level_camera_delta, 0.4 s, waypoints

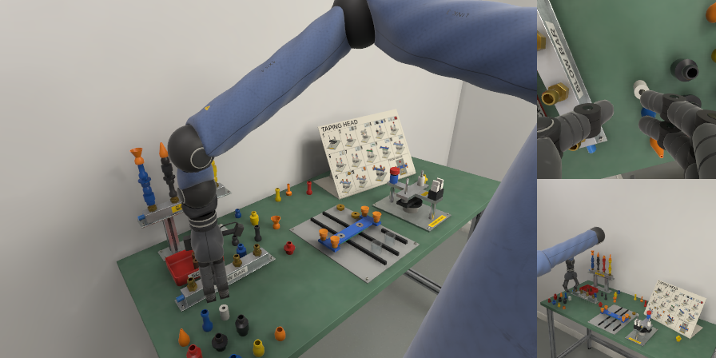R -169 556 570, 0 100 0, 26 0 -96, 28, tips 0 -26 177, 15 24 178, -15 25 178. Base. Camera 1495, -3 44 90, 100 7 0

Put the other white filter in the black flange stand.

R512506479500458500501t500499500i500501500m500500500 B500500500
